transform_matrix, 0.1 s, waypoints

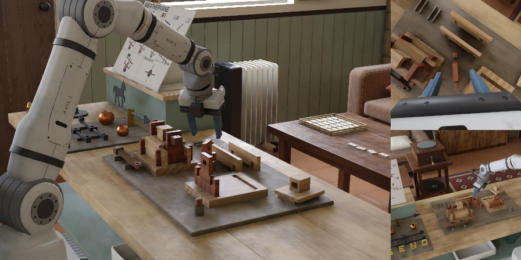R 603 251 141, 26 22 -94, 64 -77 0, 60. Camera -200 -1223 646, 44 85 -29, 89 -46 0
matrix: 0.720 0.641 0.264 0.603 0.603 -0.767 0.219 0.251 0.343 0.001 -0.939 0.141; gripper: 0.060

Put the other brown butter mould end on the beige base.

matrix: 0.732 0.631 0.255 0.604 0.592 -0.775 0.219 0.252 0.336 -0.009 -0.942 0.137; gripper: 0.061
